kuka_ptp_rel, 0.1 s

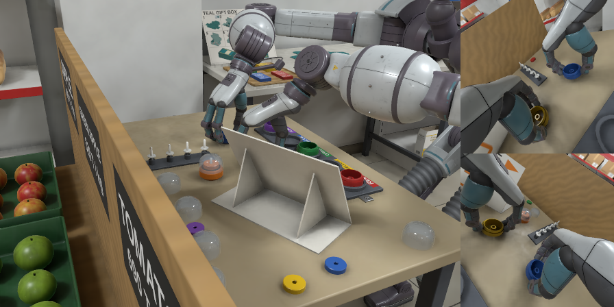R joints 127 49 -91 113 63 -64 50, 762 -111 26, 0 0 -100, 94 35 0, 48, tips 22 23 153, 30 92 155, 6 92 155. L joints 126 44 -91 115 60 -67 57, 747 54 25, 0 0 -100, -94 34 0, 48, tips 22 -23 153, 30 -92 155, 6 -91 155. Torso joints 296. Base. Camera 1214 885 477, -38 -82 -43, -91 42 1

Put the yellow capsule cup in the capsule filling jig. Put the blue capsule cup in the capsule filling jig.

R: PTP_REL {A1 0.25, A2 0.01, A3 0.26, A4 0.29, A5 0.27, A6 -0.43, A7 0.10}
R: GRIP(33.1)
L: PTP_REL {A1 0.24, A2 0.30, A3 0.25, A4 0.29, A5 0.39, A6 -0.26, A7 -0.16}
L: GRIP(32.9)
